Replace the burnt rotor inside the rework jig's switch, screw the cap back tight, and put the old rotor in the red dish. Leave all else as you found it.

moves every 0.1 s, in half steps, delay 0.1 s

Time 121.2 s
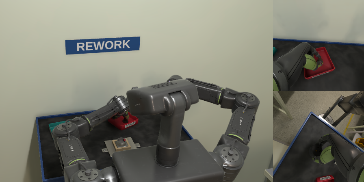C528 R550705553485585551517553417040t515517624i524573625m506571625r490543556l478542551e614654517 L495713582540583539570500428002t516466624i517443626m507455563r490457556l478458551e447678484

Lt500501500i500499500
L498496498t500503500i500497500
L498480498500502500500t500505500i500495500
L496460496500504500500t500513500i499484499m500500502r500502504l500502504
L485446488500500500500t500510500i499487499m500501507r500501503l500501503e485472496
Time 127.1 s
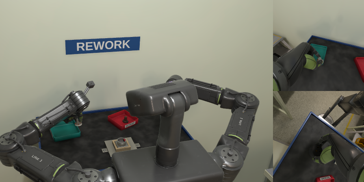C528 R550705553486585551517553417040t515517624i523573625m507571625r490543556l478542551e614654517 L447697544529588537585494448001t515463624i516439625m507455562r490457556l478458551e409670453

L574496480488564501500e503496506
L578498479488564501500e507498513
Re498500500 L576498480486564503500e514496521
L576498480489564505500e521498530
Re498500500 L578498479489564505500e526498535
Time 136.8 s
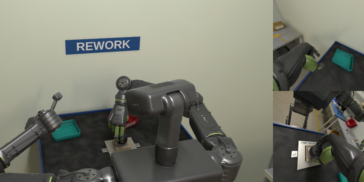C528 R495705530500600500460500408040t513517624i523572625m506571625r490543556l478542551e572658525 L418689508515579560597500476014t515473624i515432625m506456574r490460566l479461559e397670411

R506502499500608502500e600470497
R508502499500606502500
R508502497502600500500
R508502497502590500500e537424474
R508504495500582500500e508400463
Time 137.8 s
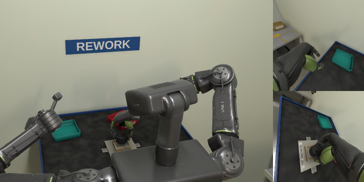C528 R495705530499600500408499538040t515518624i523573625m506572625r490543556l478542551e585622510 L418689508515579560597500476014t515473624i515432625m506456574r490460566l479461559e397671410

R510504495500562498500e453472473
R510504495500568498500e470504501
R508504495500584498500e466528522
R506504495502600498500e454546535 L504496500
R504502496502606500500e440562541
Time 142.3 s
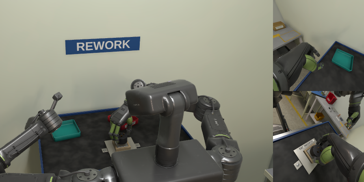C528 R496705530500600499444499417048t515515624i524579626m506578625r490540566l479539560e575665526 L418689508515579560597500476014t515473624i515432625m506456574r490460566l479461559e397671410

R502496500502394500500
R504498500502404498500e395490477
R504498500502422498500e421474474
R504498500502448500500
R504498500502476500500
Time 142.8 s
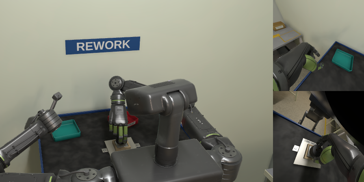C528 R495705529500600499515499401048t515515624i524579626m506578625r490540566l479539560e554663521 L418689508515579560597500476014t515473624i515432625m506456574r490460566l479461559e397670410

hold
R504498500
hold
Rt500505500i500494500m500495500
R504498498500504500500
R504498498500506500500i500494500m500495500
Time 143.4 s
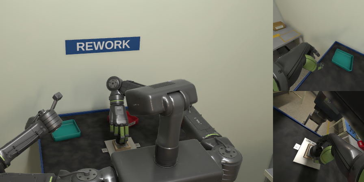C528 R496705530500600500521500402047t515516624i524578626m506577625r490540566l479539560e552662520 L418689508515579560597500476014t515473624i515432625m506456574r490460566l479461559e397670410

Ri500498500m500499500
Rt501511499i499495499m500496499r500501498l500501498
Rt502519496i499492498m500492497r500500497l501500497
R502500500500508500500t502522496i499490498m500491497r500500497
R502502498500522500500t502522495i499489498m500489497r500500497l501500497
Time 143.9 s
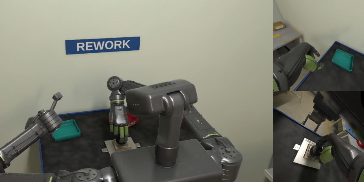C528 R496705530500600500516500401041t515518624i524574626m506575625r490540564l479539557e553662521 L418689508515579560597500476014t515473624i515432625m506456574r490460566l479461559e397670410

R504504498502546500500r500500497e542502514
R504504498502578500500r500500497l500500497
R504504498500600500500r500500497l500500498e601502521
R504504498500608502500
R504504498500608502500r500501497l500501498e609488506
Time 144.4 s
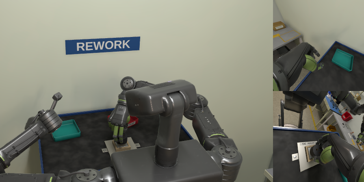C528 R496705530500600500455501411041t515518624i524574626m507575625r490540560l479539554e568662525 L419689508515579560597500476014t515473624i515432625m506456574r490460566l479461559e397670411

R504504498500608500500
R504504498500604500500
R506504497500594500500t503521496r499501498l500501499e559448486
R506506497500584500500e538428480
R506506497500578500500
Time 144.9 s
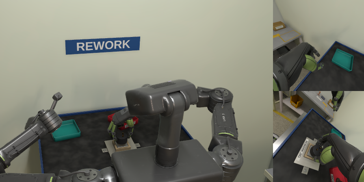C528 R495705530500600500400500491041t514518624i524574626m507575625r490541557l478541552e593650522 L418689508515579560597500476014t515473624i515432625m506456574r490460566l479461559e397670410

R506506499500574500500t504521496r500502499l500501499
R506506499500570500500
R508506497502572498500e478452484
R508506497502574498500e474488499
R506506499500576498500e467512510
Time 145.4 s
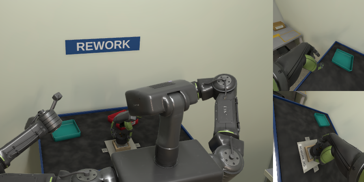C528 R495705530500600500417500556041t516519624i525574626m507575625r490543556l478542551e590637518 L418689508515579560597500476014t515473624i515432625m506456574r490460566l479461559e397670410

R506506499500586500500
R506506497502598498500
R506504497502606498500
R506504499502610498500e396484483
R506504499502610498500
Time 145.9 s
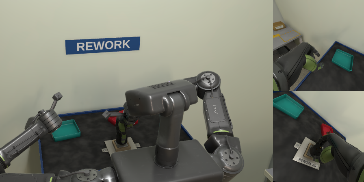C528 R495705530499600500494500600041t517519624i525574626m507575625r490543556l478542551e570634517 L418689508515579560597500476014t515473624i515432625m506456574r490460566l479461559e397670411

R506504499502610498500e401504479
R506504499500608500500
R504502500500608500500t500521495i498488497e424540490
R504502498500608500500e434574505
R504502498500608498500
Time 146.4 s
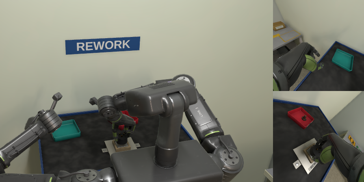C528 R495705530499600500582501557041t516518624i524574625m507574625r490543556l478542551e549642514 L418689508515579560597500476014t515473624i515432625m506456574r490460566l479461559e397671411

R506502497500594498500e450526485
R504502496502574498500e461500478
R504500496502546500500
R504500498500518500500e487500493
hold
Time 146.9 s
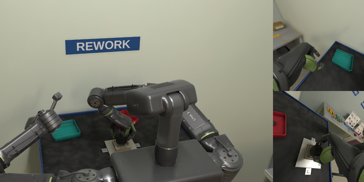C528 R495706530500600500600500504041t516518624i524573625m507574625r490543556l478542551e542645512 L418689508515579560597500476014t515473624i515432625m506456574r490460566l479461559e397670411

hold
R504500498500498500500t502520496i498491498m500492498
R504498498500490500500t501509499i499496499m500496499
R504498498500468498500t500499500i500501500m500501500e509504505
R504498498500444498500t499497500i500502500m500503500e522512516
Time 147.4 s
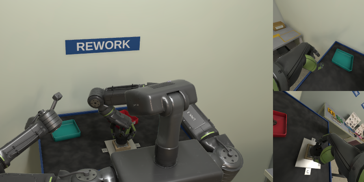C528 R496705530500600500599500515043t517517624i524574625m506575625r490543556l478542551e543644512 L418689508515579560597500476014t515473624i515432625m506456574r490460566l479461559e397670411

R504498500500420500500t499497500i500503500m500503500e535510522
R504498500500404502500e543468509
R504498498500398500500e548444499
R504496498500396498500t499500500i500501500m500501500r500499502l500499501
R504498498498396498500t499501500r500498504l500498504
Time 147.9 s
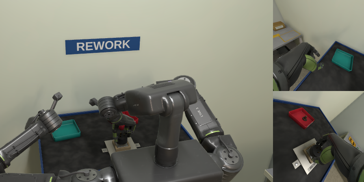C528 R496705529500600500550500586048t516514624i524577625m507578625r490543556l478542551e556638515 L418689508515579560597500476014t515473624i515432625m506456574r490460566l479461559e397671411

R504500500498396500500r500499503l500499503
R502498500498396500500r500497504l501498503
R502498498498396500500r500498504l501498503
R504498498498396500500l501498503e594522514
R504500496498398500500l501500502
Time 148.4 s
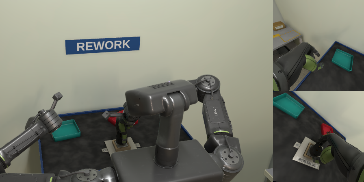C528 R496705530501600500455501589048t515515624i524578625m507578625r490539562l479538556e581640520 L419689508515579560597500476014t515473624i515432625m506456574r490460566l479461559e397670411

R502500498500406502500r500500502l501500501
R502500498498416502500i499500500l500500501e555528502
R502498498498420500500l500500501
R502496500498422500500r500501501
R502498500498424500500r500501501l500501501
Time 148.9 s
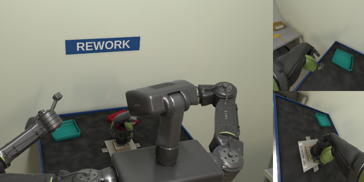C528 R496705529500600500406500535049t515515624i523579625m506579625r490539564l479538558e593647521 L418689508515579560597500476014t515473624i515432625m506456574r490460566l479461559e397671410

R504498500500424502500
R504498500500420502500
R502498500500416500500r500500501l500500501
R502498498500408500500
R502498498500398500500
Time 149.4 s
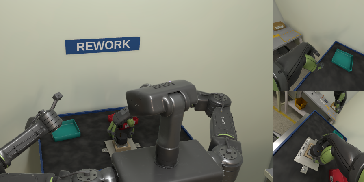C528 R496705530500600500412500453049t515515624i523579625m506579625r490540566l478539559e587663525 L418689508515579560597500476014t515473624i515432625m506456574r490460566l479461559e397671410

R502498498500394500500
R502498498500394500500e397504493
R502498500500394500500 Le500496502
R502498500502398500500
R502496500502414500500e413482473
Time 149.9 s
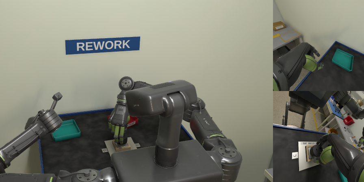C528 R496705529500600499482499402049t515515624i523579625m506579625r490540566l478539560e565665524 L418688508515579560597500476014t515473624i515432625m506456574r490460566l479461559e397671410

R504498500502436498500
R504496500502466498500e466484484
R504498500502488500500
hold
hold
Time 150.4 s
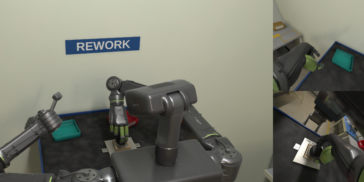C528 R496705530500600500522500402049t515515624i523579625m506579625r490540566l478539560e552661520 L418689508515579560597500476014t515473624i515432625m506456574r490460566l479461559e397670411

hold
hold
R504498498500504500500t500505500i500495500m500495500
R504498498500506500500
Rt500505500m500495500
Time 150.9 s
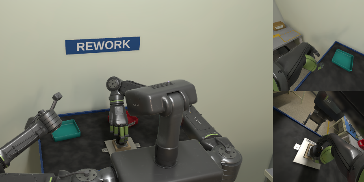C528 R496705530500600500520500402045t515516624i523576625m506576625r490540566l478539560e552661520 L418689508515579560597500476014t515473624i515432625m506456574r490460566l479461559e397670410

Rt500501500i501500500m500499500
Rt501509499i500497500m500496499r500500499l501500499
R502498500500504500500t501517497i499493499m500493498r500500497l501500497
R504500498500516500500t502521495i499490498m499490497
R504504498502534500500r500500497
R504504498502566500500t502521495i499490498m500489497r500500497l501501497
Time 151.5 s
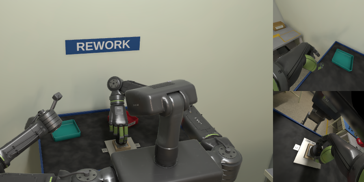C528 R496706530500600500510500401041t515518624i524574625m506575625r490540563l479539557e556662522 L418689508515579560597500476014t515473624i515432625m506456574r490460566l479461559e397670410

R504502498500594502500t502521496e593506524
R504502498500606502500r500500497
R504502498500608500500r500500497l500500498e612490508
R504504498500608500500
R504504498500606500500
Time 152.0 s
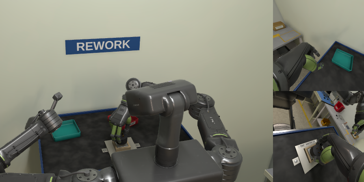C528 R496706530501600500429501430041t514518624i524574625m507575625r491540559l479540554e583660525 L419689508515579560597500476014t515473624i515432625m506456574r490460566l479461559e397671410

R506504497500598502500r499501498l500501498e569448486
R506504497500588500500
R506504497500580500500e524430479
R506506497502572500500t504521496r500501499l500501499
R506506499502570500500
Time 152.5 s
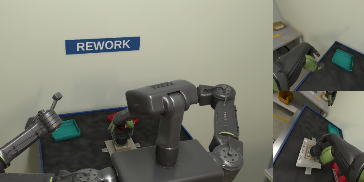C528 R495705530500600500400500500041t514518624i524574625m507575625r490541557l479541551e593647522 L418689508515579560597500476014t515473624i515432625m506456574r490460566l479461559e397670410

R506506499500570498500
R506506497500570498500r500502499e475472493
R506506497502574498500e475510509
R506506499502580500500
R506504499500592500500
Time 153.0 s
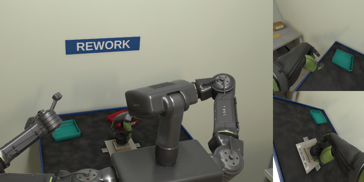C528 R495705530500600500421500562041t515519624i524574625m507575625r490543556l478542551e589637519 L418689508515579560597500476014t515473624i515432625m506456574r490460566l479461559e397670410

R506504499500604498500
R506504499502608498500
R506504499502610498500e395488481
R506504499502610498500
R506504499502608498500
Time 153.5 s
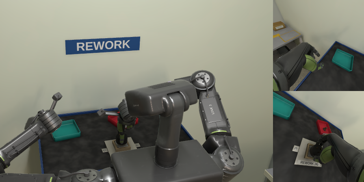C528 R495706529499600500515501599041t517519624i524575625m507575625r490543556l478542551e562634515 L418689508515579560597500476014t515473624i515432625m506456574r490460566l479461559e397670411

R506502499502608498500
R504502500500608498500e429556498
R504502500500610500500e442576506
R506502499500604500500e449546493
R506502497500584498500e456510481
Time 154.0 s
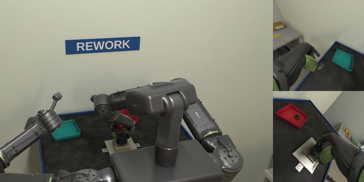C528 R495706530499600500592501539041t516518624i524574625m507575625r490543556l478542551e545645513 L418689508515579560597500476014t515473624i515432625m506456574r490460566l479461559e397670411

R504500498502560498500e468500481
R504500498502530498500t500521495
hold
R504502500500502500500
hold
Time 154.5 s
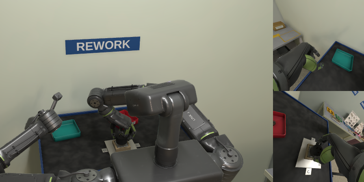C528 R495706530500600500600500504041t516518624i524574625m507575625r490543556l478542551e541645511 L418689508515579560597500476014t515473624i515432625m506456574r490460566l479461559e397670411

R504500498t501514498i499494499m500493499
R504498498498496500500t500503500i500499500m500498500
R504498498498486498500t500498500i500502500m500501500
R504498498500464498500t500497500i500503500m500503500e511504507
R504498498500440500500e524510518
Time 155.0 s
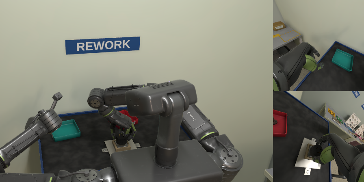C528 R496706529500600500599500517045t516516624i524576625m507576625r490543556l478542551e543645512 L418689508515579560597500476014t515473624i515432625m506456574r490460566l479461559e397670411

R504498500500416502500
R504498500500402502500e545458505
R504498498500398500500e550448501
R504498498500396498500r500499502l500499501
R504498498500396498500
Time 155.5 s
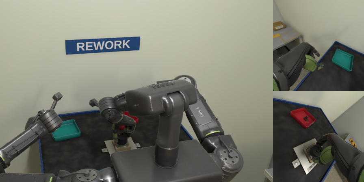C528 R496706529500600500547500588048t516514624i524577625m507578625r490543556l478541551e557638515 L418689508515579560597500476014t515473624i515432625m506456574r490460566l479461559e397670411

R504498500498396500500i500501500r500497503l501497503
R502498500498396500500r500497504l501499505
R502498498498396500500t499501500r500499506l500499504
R504498496498396500500r500500505l500500503e596524514
R504500498498398502500l500500502
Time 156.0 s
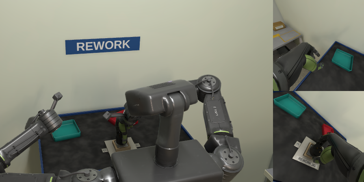C528 R496706529501600500460501592048t515515624i524578625m507578625r490540562l478539556e577639520 L419689508515579560597500476014t515473624i515432625m506456574r490460566l479461559e397670411

R502500498498408502500r500500502
R502500498498416500500i499500500r500500502l501500502e549528503
R502498500500420500500
R502498498500424502500l500500502
R502498498498424500500m499500500l500500501
